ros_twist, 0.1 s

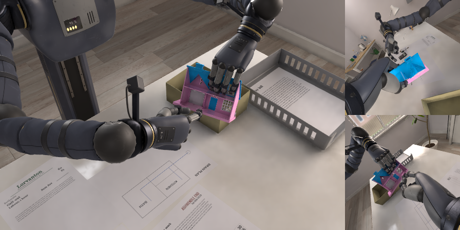R 575 -33 216, -69 54 -49, 69 70 -20, 0, tips 33 78 94, 29 110 121, 5 40 64, -10 38 59, -22 38 55. L 576 118 213, -7 -20 -98, -22 96 -18, 7, tips 15 -35 124, 21 -57 126, 4 -56 124, -12 -54 121, -28 -55 109. Camera 995 -384 764, -54 45 -71, 66 75 -2

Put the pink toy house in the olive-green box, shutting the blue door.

right_twist: {linear: {x: -0.006, y: -0.034, z: -0.028}, angular: {x: -0.10, y: -0.52, z: 0.37}}
right_gripper: {position: 0.000}
right_thumb: {thumb_x: 0.000, thumb_y: 0.000, thumb_z: 0.000}
right_index: {index_x: 0.000, index_y: 0.000, index_z: 0.000}
right_middle: {middle_x: 0.000, middle_y: 0.000, middle_z: 0.000}
right_ring: {ring_x: 0.000, ring_y: 0.000, ring_z: 0.000}
right_little: {little_x: 0.000, little_y: 0.000, little_z: 0.000}
left_twist: {linear: {x: -0.108, y: 0.115, z: -0.007}, angular: {x: 0.50, y: 0.18, z: -0.27}}
left_gripper: {position: 0.000}
left_thumb: {thumb_x: 0.000, thumb_y: 0.000, thumb_z: 0.000}
left_index: {index_x: 0.000, index_y: 0.000, index_z: 0.000}
left_middle: {middle_x: 0.000, middle_y: 0.000, middle_z: 0.000}
left_ring: {ring_x: 0.000, ring_y: 0.000, ring_z: 0.000}
left_little: {little_x: 0.000, little_y: 0.000, little_z: 0.000}
